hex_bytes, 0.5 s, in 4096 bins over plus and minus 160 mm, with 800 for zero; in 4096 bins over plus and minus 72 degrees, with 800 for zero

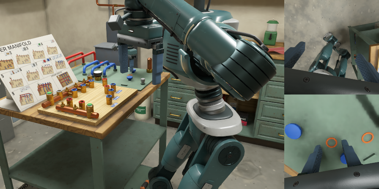R -81 486 1569, 0 100 0, -61 0 79, 43. L -8 214 648, 0 100 -1, -67 0 74, 110. Base. Camera 1399, 0 39 92, 100 0 0

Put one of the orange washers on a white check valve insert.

7F37FF86480080080096D800800800800800800000800800800
